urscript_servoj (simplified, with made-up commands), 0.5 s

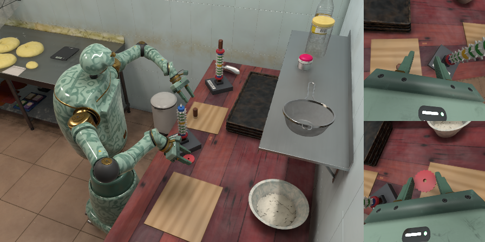R joints 105 60 -112 128 56 -69 -80, 521 -229 1025, 72 10 -69, 12 -99 -3, 54. L joints 76 71 -77 126 77 -56 -136, 499 232 1028, 59 -38 -71, -54 -84 1, 51. Torso joints 346. Base. Camera 614 -1205 2120, -9 75 -66, 100 8 -4
right: servoj([1.8387, 1.0448, -1.9582, 2.2357, 0.9808, -1.2013, -1.3891])
right: rq_move(129)
left: servoj([1.3327, 1.2399, -1.3432, 2.1926, 1.3356, -0.9751, -2.3719])
left: rq_move(137)
set_torso([0.346])
set_base([0.000, 0.000, 0.0000])

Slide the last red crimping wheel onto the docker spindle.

right: servoj([1.9839, 0.7383, -1.8711, 2.3157, 1.2580, -1.4818, -1.0696])
right: rq_move(136)
left: servoj([1.2005, 1.2686, -1.3817, 2.0230, 1.1593, -0.7735, -2.4174])
set_base([0.000, 0.000, -0.0001])
